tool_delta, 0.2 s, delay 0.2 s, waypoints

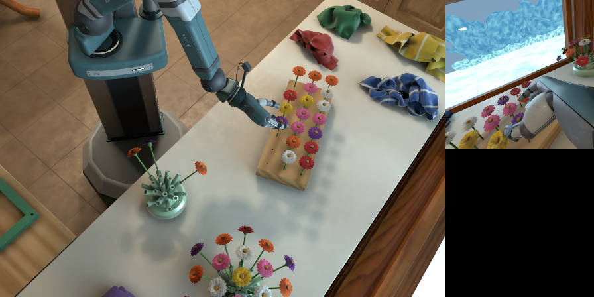R 205 1006 698, 83 50 22, 26 1 -97, 40, tips 15 9 124, 15 84 126, 7 44 74. Base. Camera 1177, 2 87 50, 100 -3 0

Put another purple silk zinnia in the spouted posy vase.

R500500502499501500499t500503500i500498500m500500500 B500500500
